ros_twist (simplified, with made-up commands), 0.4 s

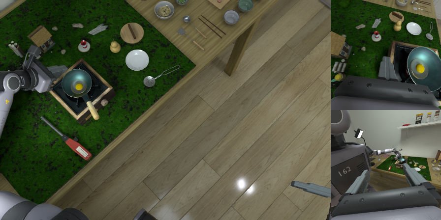R 386 -70 359, -39 92 -9, 91 39 9, 94. L 345 658 71, 69 -4 -72, -6 -100 -1, 0. Camera 208 116 1058, 24 20 -95, 64 -77 0

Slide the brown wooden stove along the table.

right_twist: {linear: {x: 0.000, y: 0.000, z: 0.000}, angular: {x: 0.00, y: 0.00, z: 0.00}}
right_gripper: {position: 0.094}
left_twist: {linear: {x: -0.017, y: -0.113, z: 0.005}, angular: {x: 0.00, y: -0.01, z: 0.20}}
left_gripper: {position: 0.000}
